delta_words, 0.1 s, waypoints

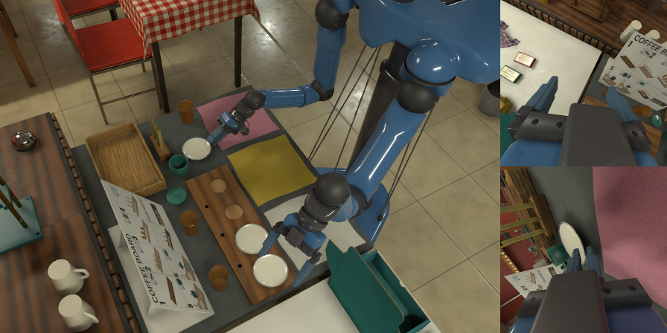R -106 1303 1079, -70 62 -37, 55 79 29, 13. L 99 972 429, -47 74 -48, -72 0 70, 94. Base. Camera 2130, 2 81 59, 100 -3 0

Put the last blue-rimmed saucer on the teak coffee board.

R left 6 down 5 near 3 L right 0 B500500500
